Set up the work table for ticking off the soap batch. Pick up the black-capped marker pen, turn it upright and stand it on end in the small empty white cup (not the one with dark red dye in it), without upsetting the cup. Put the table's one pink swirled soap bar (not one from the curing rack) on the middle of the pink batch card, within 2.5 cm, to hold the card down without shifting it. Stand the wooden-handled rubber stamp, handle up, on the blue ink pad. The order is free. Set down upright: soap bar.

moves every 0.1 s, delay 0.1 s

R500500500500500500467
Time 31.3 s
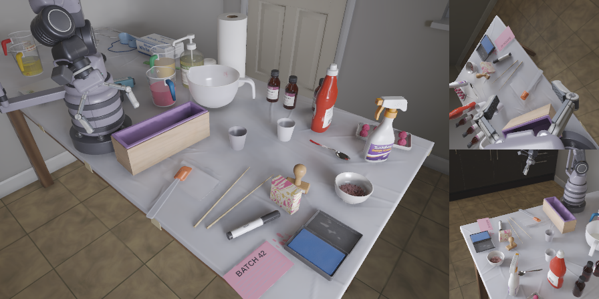C537 R440588387544588480415534460092

R507503501500498500500
R518508504500496501500
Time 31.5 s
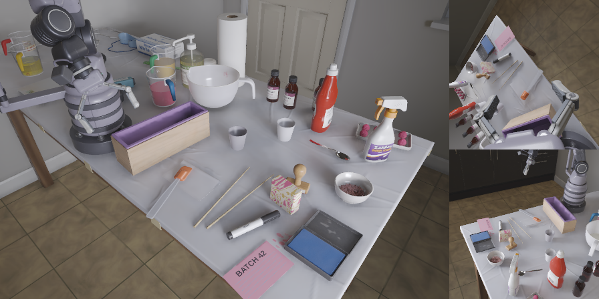C537 R442588387544588480415534459089

R530514506499495503500
R540518507496495506500
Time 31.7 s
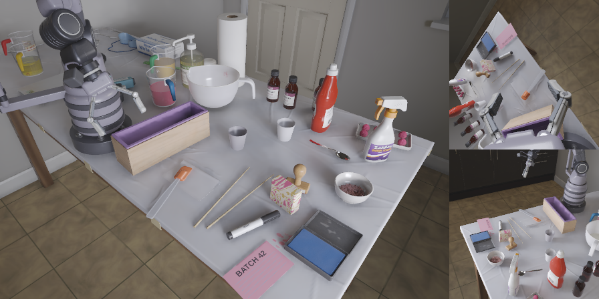C537 R448591388543588482416532456074

R546520508493495507500
R549521509490496507500
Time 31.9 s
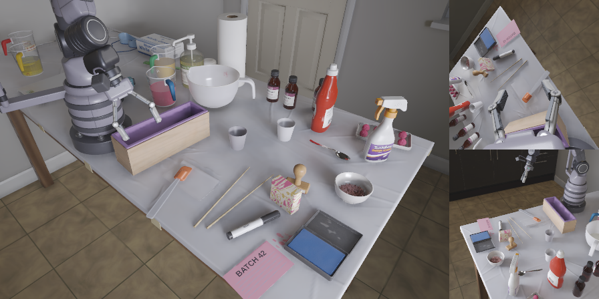C537 R458596390539590479416525451059

R550522509488495506500
R551522509487493505500
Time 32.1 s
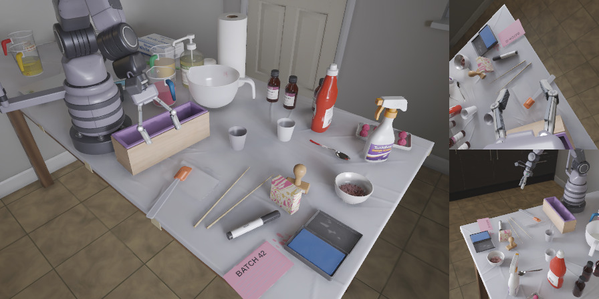C537 R466599391536590474416518448059

R551522509487492503500
R551521508487493502500
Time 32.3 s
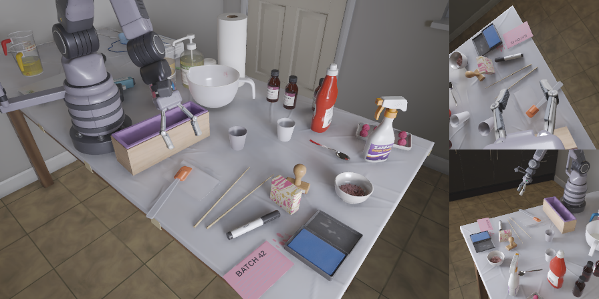C537 R479606394534587465420508441059

R552520508486496500500
R552521509486498497500
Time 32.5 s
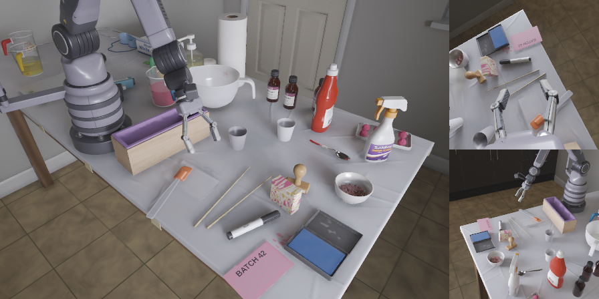C537 R488609395535585460422503438059

R551521509486500495500
R551521509486501493500
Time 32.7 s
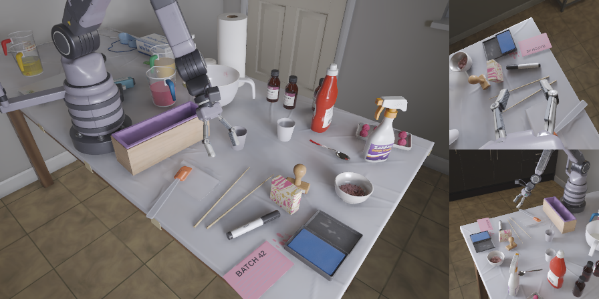C537 R502615398538577449422497438059

R550522508487501492500
R549523507488500490500
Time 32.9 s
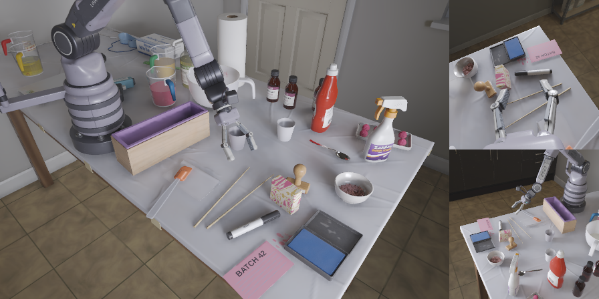C537 R513620400542570442421496439059

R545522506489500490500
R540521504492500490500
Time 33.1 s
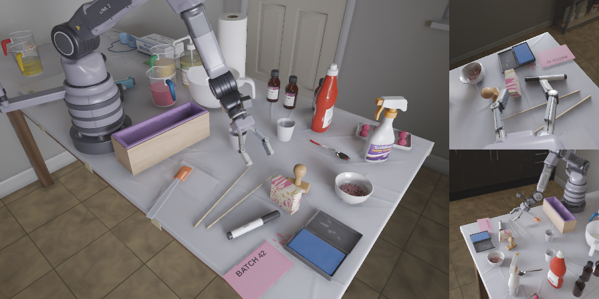C537 R523625401547561436421496439059

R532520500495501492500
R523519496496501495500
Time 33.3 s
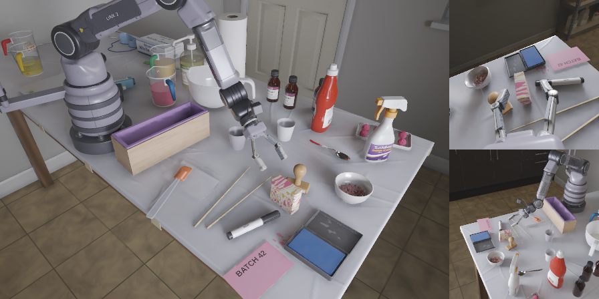C537 R529628401549557434421499439059

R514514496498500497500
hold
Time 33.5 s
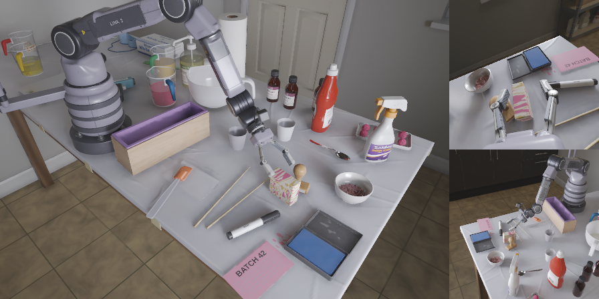C537 R533632400550553432420499440059

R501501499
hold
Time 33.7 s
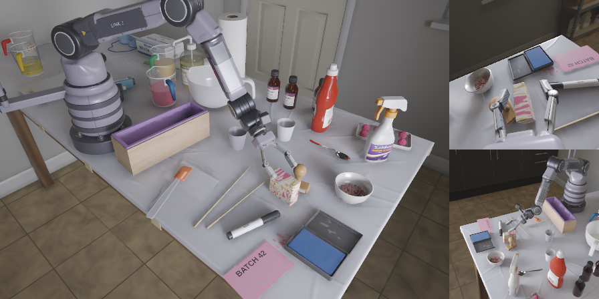C537 R534633400551553432420500440059

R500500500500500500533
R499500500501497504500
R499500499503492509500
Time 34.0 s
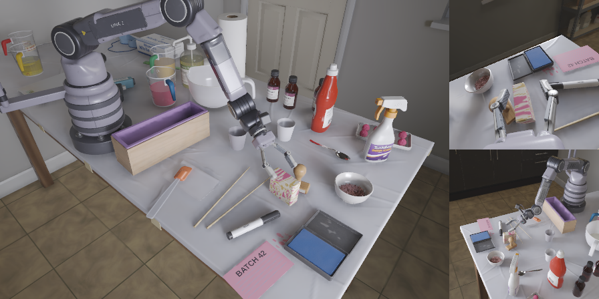C537 R534633400551554433421500439062

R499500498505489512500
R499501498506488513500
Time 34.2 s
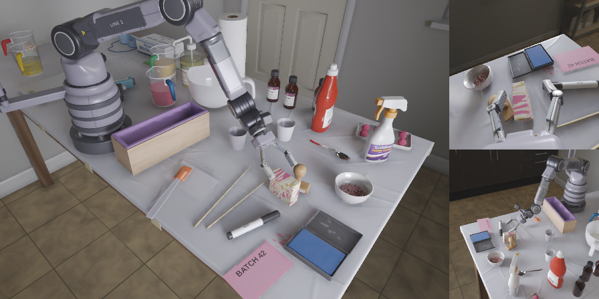C537 R534633400551559438425495434077

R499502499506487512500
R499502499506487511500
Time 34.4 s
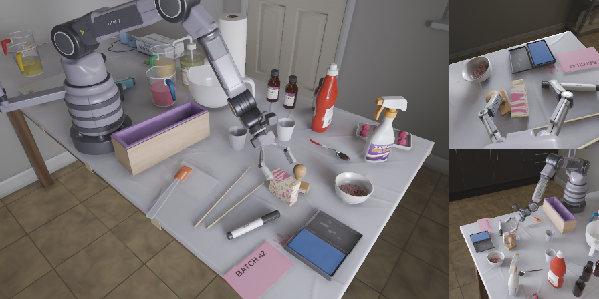C537 R533633399550567446432491427092

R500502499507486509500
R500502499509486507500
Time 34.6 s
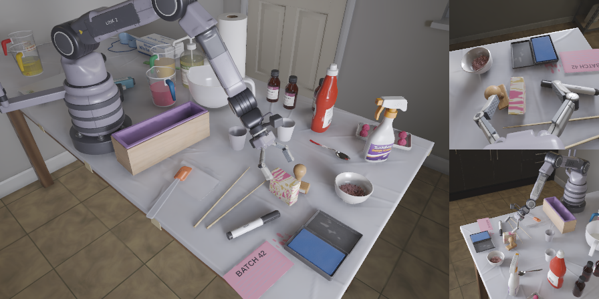C537 R533634399550572452439490422092

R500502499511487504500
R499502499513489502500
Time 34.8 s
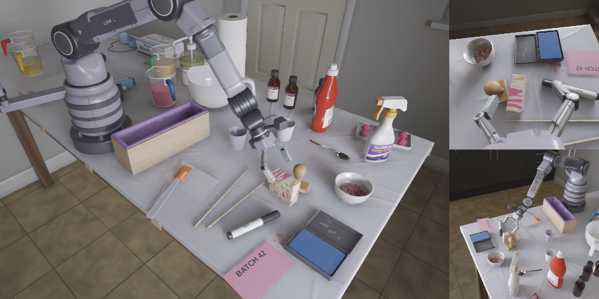C537 R533634399551578465450493414092

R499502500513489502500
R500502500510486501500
